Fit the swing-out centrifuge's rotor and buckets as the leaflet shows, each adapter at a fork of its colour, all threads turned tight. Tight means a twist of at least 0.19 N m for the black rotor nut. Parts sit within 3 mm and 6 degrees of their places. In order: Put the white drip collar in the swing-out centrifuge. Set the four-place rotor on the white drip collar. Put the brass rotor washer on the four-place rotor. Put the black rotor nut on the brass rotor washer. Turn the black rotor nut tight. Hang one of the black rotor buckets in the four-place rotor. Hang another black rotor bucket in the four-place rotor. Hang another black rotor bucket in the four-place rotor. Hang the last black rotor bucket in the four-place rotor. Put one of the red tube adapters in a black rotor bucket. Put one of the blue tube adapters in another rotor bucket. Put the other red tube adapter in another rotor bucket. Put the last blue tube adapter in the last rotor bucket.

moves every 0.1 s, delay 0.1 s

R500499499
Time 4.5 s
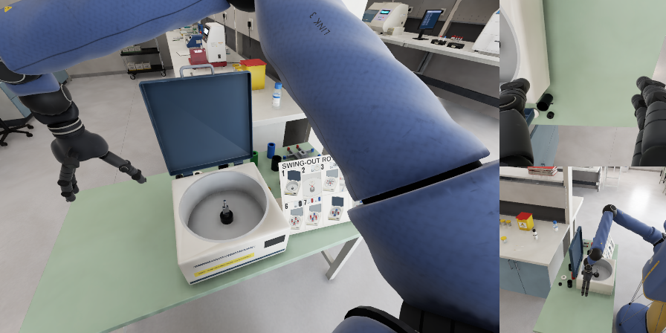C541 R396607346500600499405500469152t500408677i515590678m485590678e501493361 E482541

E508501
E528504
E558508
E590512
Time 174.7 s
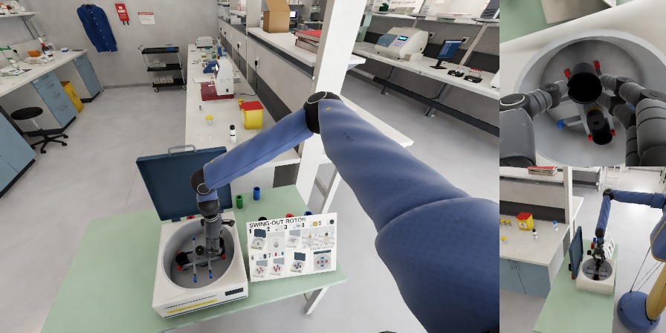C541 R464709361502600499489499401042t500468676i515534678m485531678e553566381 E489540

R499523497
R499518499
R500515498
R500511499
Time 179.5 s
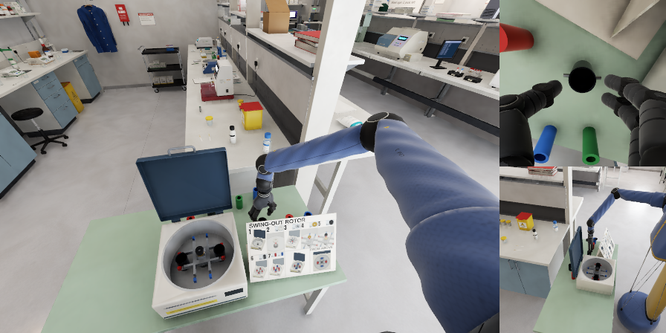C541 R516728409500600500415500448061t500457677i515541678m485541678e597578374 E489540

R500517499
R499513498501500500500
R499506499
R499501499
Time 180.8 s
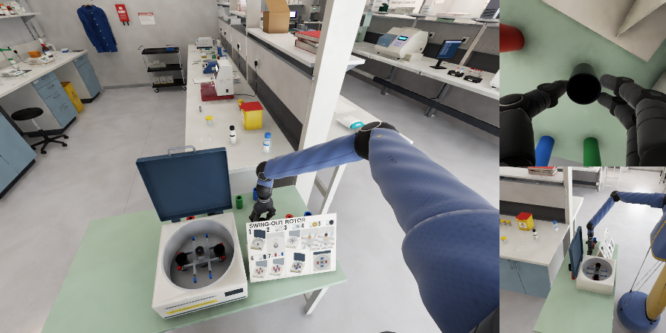C541 R517737409500600500414500449046t500464677i515533678m485533679e596584373 E489540

Rt500506498i500497499m500496499
Rt500513497i500493498m500493498
Rt500517495i500490497m500489497
R499496499i500490498
R499493499t500515496i500489498m500488497
R499488499
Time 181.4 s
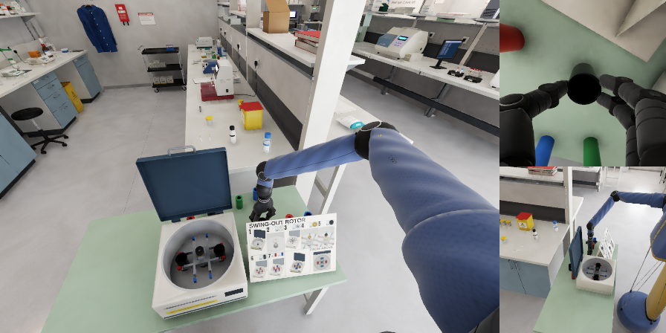C541 R517736409500600500414500449043t500467676i515533678m485532678e596584373 E489540

R500484499i500488497e500491502
R500482499
R499482499
R499487499
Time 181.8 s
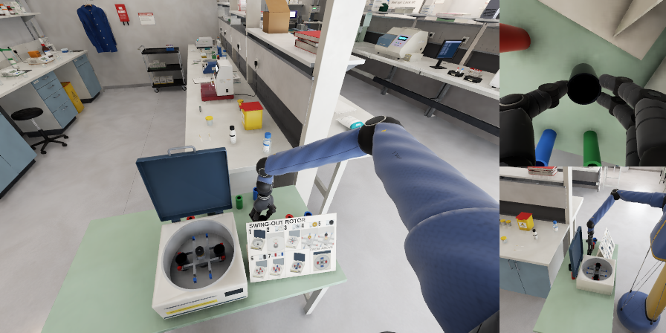C541 R517730408500600500414500449043t500467676i515532678m485532678e597580373 E489540

hold
hold
hold
hold
R499488499
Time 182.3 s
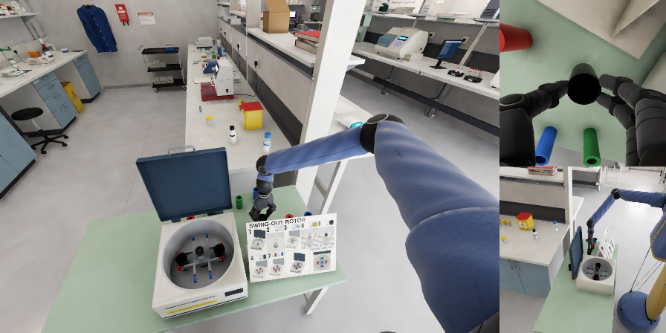C541 R517728409500600500414500449043t500467676i515532678m485532678e598578373 E489540

R498477498
R493467494500501500500
R486462490e498482503
R478458486e492478505
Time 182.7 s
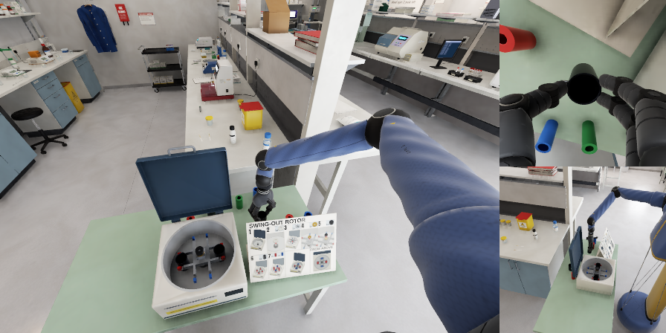C541 R515718407500600500414500449043t500467676i515532678m485532678e600574373 E489540

R472459482499500499500e487480506
R468461479499501499500e484483506
R465463478499503499500e479485507
R463466477499505499500e476486507
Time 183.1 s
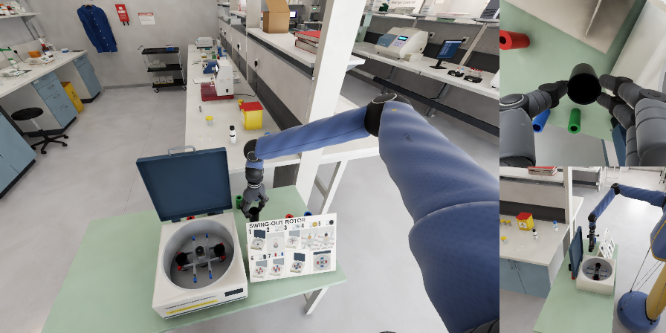C541 R503701399500600500413501451043t500467676i515532678m485532678e596565375 E489540

R461470477500507499500
R458474478501510499500
R456481477500511499500
R452489480500510500500e460504507
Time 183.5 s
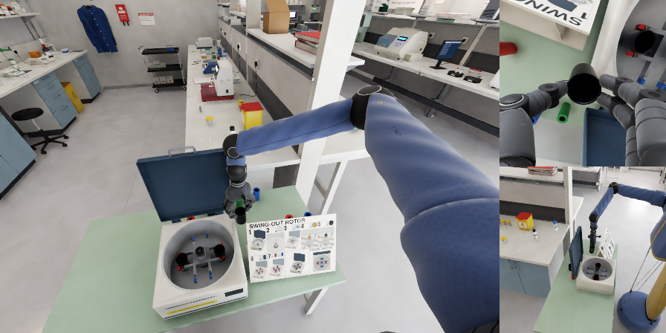C541 R486690390502600501408502462043t500467676i515532678m485532678e584560378 E489540

R450497482500509500500e456507506
R449503483500507501500e456512504
R450507485500504501500e457514502
R451513485500503501500e454515501
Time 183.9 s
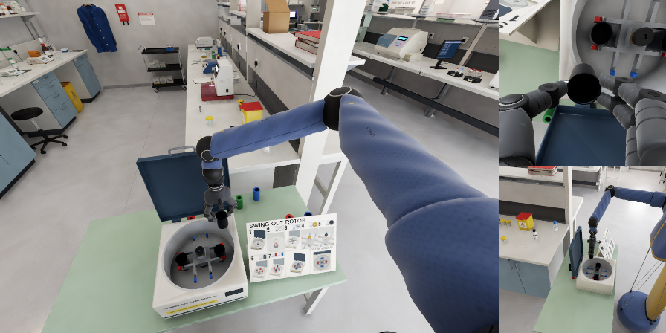C541 R465690382501600500404501473043t500467676i515532678m485532678e566563381 E489540

R452516486499502501500
R457516488
R463516490500501501500
R474516493
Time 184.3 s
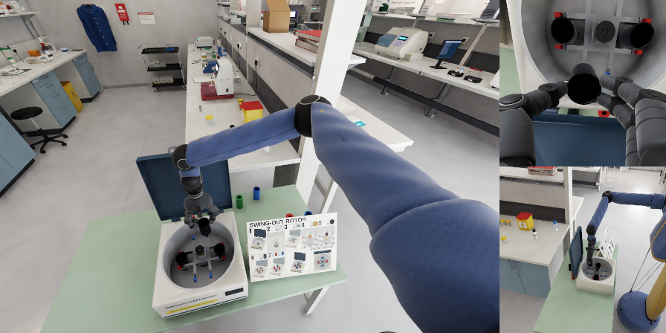C541 R446695377501600499403501476043t500467676i515532678m485532678e547567380 E489540

R485514495500501501500
R494507497
hold
hold
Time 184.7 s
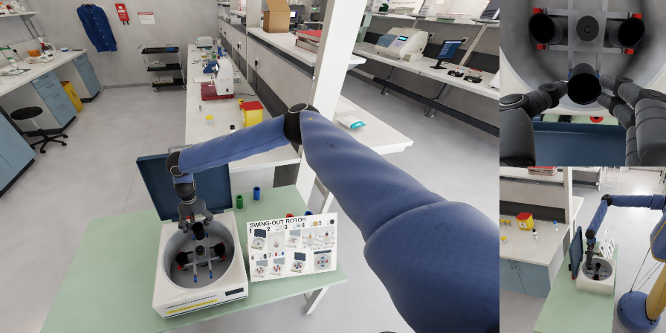C541 R440700375500600498403500477043t500467676i515532678m485532678e540573379 E489540

R498506498500499501500
R497513498
R499514498
R500513499
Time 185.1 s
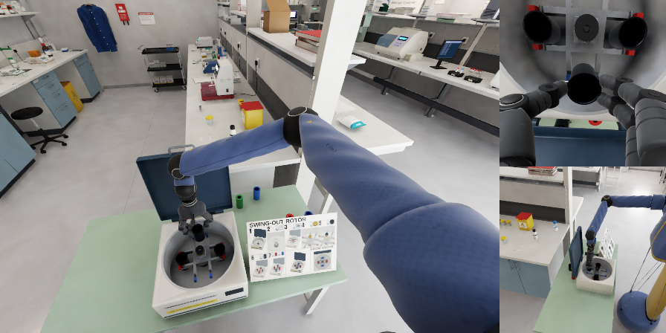C541 R439704375499600498403499476043t500467676i515532678m485532678e539575379 E489540

R500518499
R499522498
R499522498
R499519499501499500500e495512497
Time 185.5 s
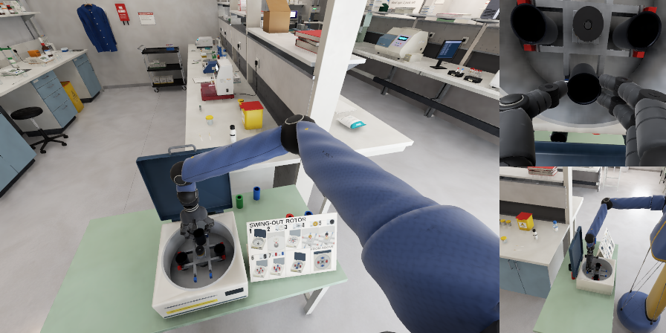C541 R439713375499600498403499476043t500467676i515532678m485532678e538581378 E489540

R500516499e495508498
R500511499
R500505499
hold
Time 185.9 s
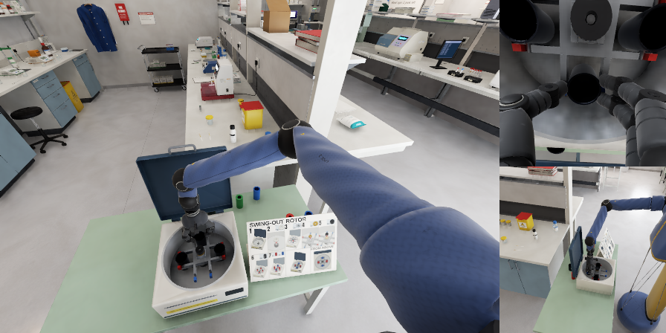C541 R440720375499600499403499475043t500467676i515532678m485532678e537585377 E489540

hold
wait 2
R499500499
hold
hold
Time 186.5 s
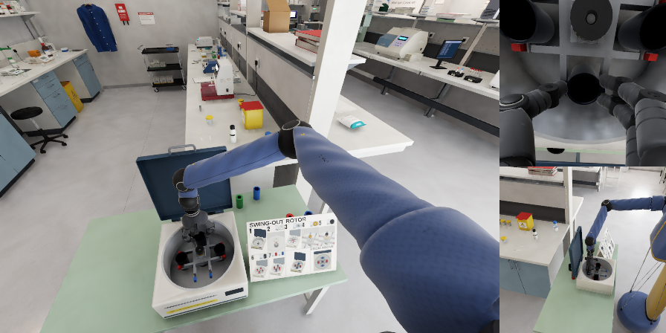C541 R440720375499600499403499476043t500467676i515532678m485532678e537585377 E489540

R500499499
R500500499t500510498i500491498m500491498
Rt500504499i500497499m500497499
Rt500499500i500501500m500501500
Rt500498500i500502500m500502500
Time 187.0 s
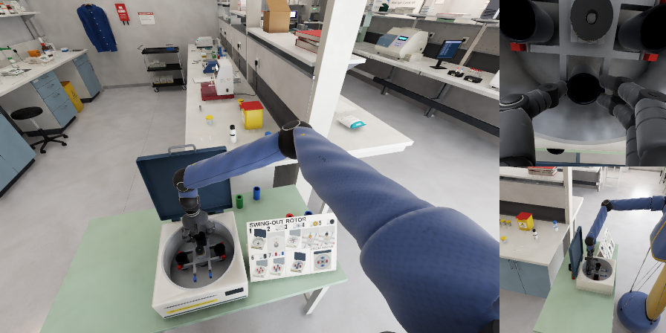C541 R440720375499600499403499476043t500466676i515532678m485532678e537585377 E489540

Rt500497500i500504500m500504500
Rt500497500i500505500m500505500
Rt500497499i500505500m500505500
Ri500504500m500504500
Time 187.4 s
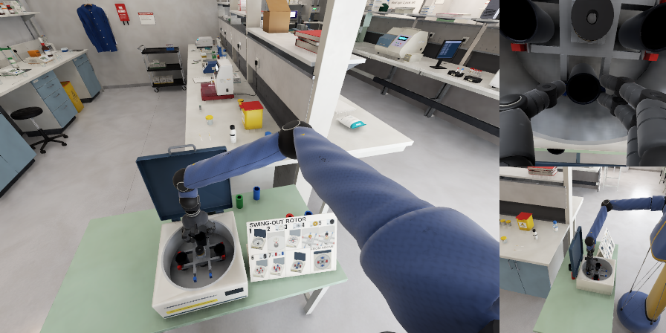C541 R440720375499600499403499476049t500463676i515535678m485535678e537585377 E489540

Rt500499500i500503501m500504501
Ri500503501
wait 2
R499490499
R500479499t500498500i500504500m500505500
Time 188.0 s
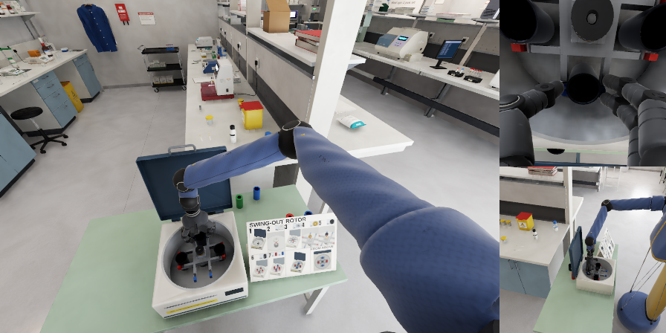C541 R440720375499600499403499476055t500461676i515539678m485538678e537585377 E489540

R504467500i500502500m500503500
R511460500500498500500t500497501m500501500
R521456502500496500500e525470507
R529457505499495500500t500499500e533469506
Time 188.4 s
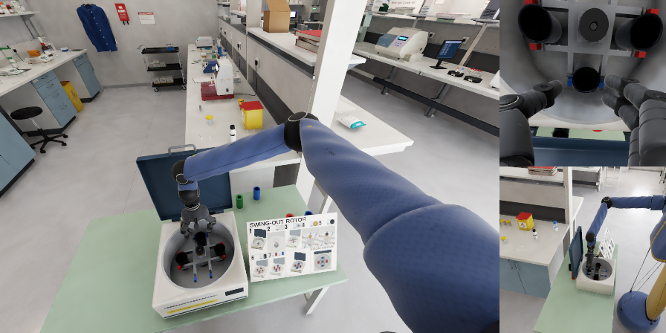C541 R442707375499600499403499474060t500459676i515541678m485542678e542578379 E489540

R530460506499495500500e534472504
R528465505500496500500e528474503
R521474503500497499500e522482501
R513481501500498499500e515490500
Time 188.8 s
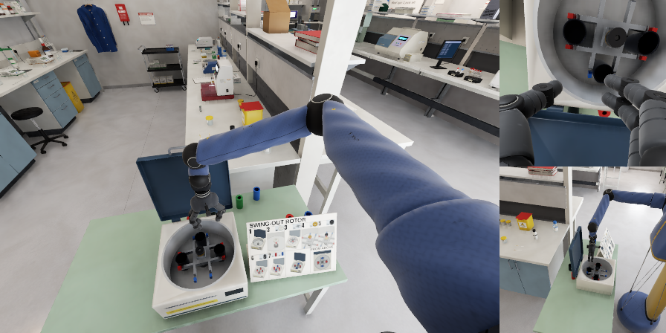C541 R454691378498600499405498468061t500458676i515541678m485541679e556564381 E489540

R505489500e507494500
R501497499
hold
hold
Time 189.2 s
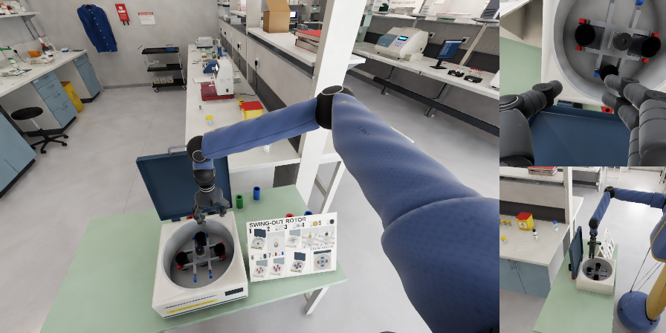C541 R458685379498600500406498466061t500458676i515541678m485541679e560561381 E489540

R500500498
B499498502
B498495504
B496493507
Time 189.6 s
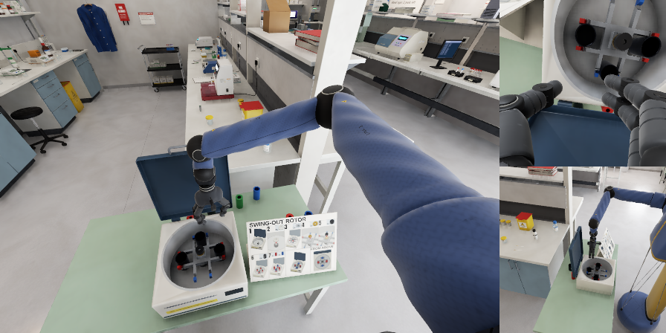C541 R459685379499600499406498466061t500458676i515541678m485541679e561561381 E489540

B495490510
B493486513
B492483515
B490480518
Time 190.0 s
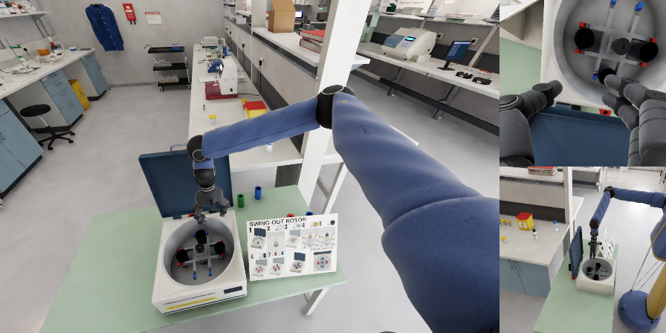C541 R459685379499600499406499466061t500458676i515541678m485541679e561561381 E489540

B489477521
B488474524
B486471527
B484468529
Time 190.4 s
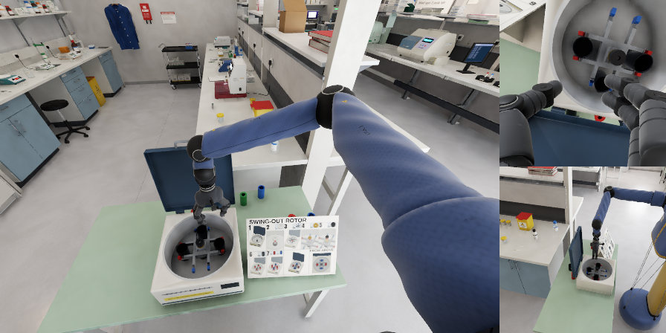C541 R459685379499600499406498466061t500458676i515541678m485541679e561561381 E489540

B483465531
B483463534
B482460536
B480458538
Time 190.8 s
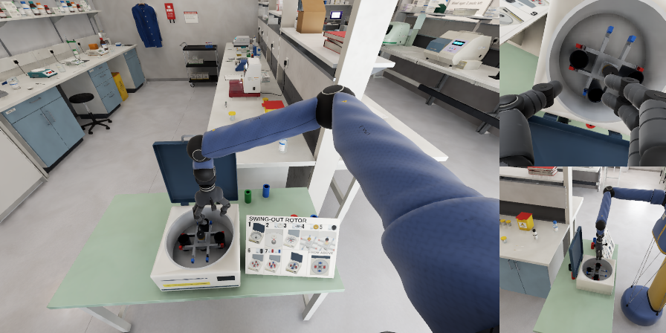C541 R459685379499600499406498466061t500458676i515541678m485541679e561561381 E489540

B479456541
B478453542
B478451544
B477449546
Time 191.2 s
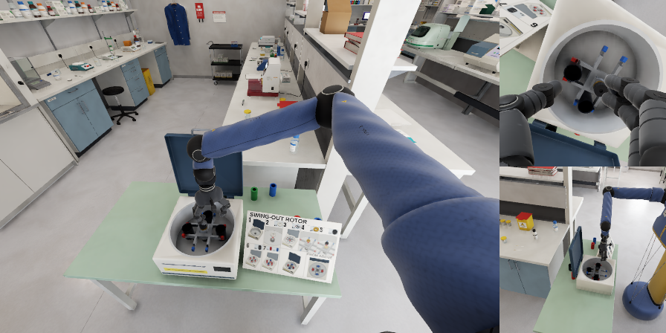C541 R459685379499600499406499466061t500458676i515541678m485541679e561561381 E489540

B476448547
R499499499 B475446549
B475444551
B474443552
